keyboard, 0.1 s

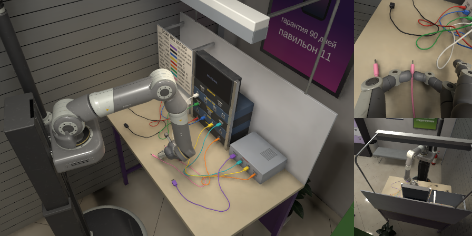R -54 1328 1156, -31 70 64, 82 -14 55, 2, tips 0 -15 158, 30 105 171, 0 10 160, -30 117 163. Camera 1338, 0 69 73, 100 0 0

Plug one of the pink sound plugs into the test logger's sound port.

> a4 r8 s3 i1 j1 x2 thumb 0 1 0 index 0 -3 1 middle 0 -1 0 ring 0 -2 1
